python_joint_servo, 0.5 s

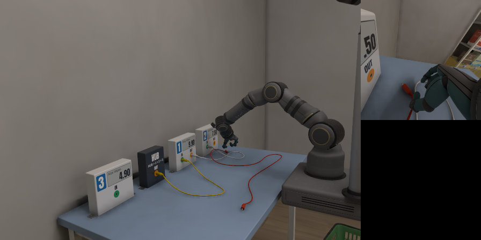R joints 14 47 8 80 121 -61 -26, 565 -207 36, 38 -21 -90, -49 -87 -1, 16, tips 14 19 91, 14 59 92, 6 37 62. Torso joints 537. Base. Camera -98 1203 489, 56 -81 -18, -83 -56 -5
arm.servo_j([0.238, 0.824, 0.132, 1.404, 2.112, -1.066, -0.450])
arm.gripper.move(0.016)
arm.move_thumb(0.014, 0.019, 0.091)
arm.move_index(0.014, 0.059, 0.092)
arm.move_middle(0.006, 0.037, 0.062)
torso.move(0.537)
base.move(0.000, 0.000, 0.000)

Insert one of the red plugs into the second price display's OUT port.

arm.servo_j([0.235, 0.989, 0.122, 1.236, 2.099, -1.069, -0.457])
arm.gripper.move(0.017)
arm.move_index(0.014, 0.060, 0.091)
arm.move_middle(0.006, 0.037, 0.063)
